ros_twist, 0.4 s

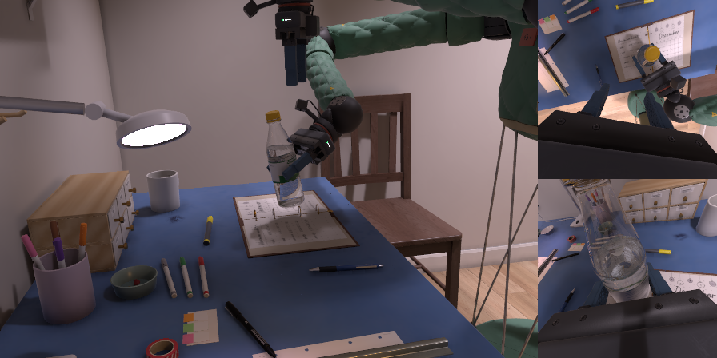R 785 19 137, 81 31 -50, 34 -94 -3, 58. L 757 83 343, 0 1 -100, -46 -89 0, 61. Camera 950 974 409, -14 -95 -29, -99 16 -4

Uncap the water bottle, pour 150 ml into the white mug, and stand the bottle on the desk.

right_twist: {linear: {x: 0.009, y: -0.082, z: 0.012}, angular: {x: 0.09, y: -0.36, z: 0.07}}
right_gripper: {position: 0.048}
left_twist: {linear: {x: 0.045, y: -0.200, z: -0.021}, angular: {x: -0.01, y: 0.01, z: -0.40}}
left_gripper: {position: 0.061}
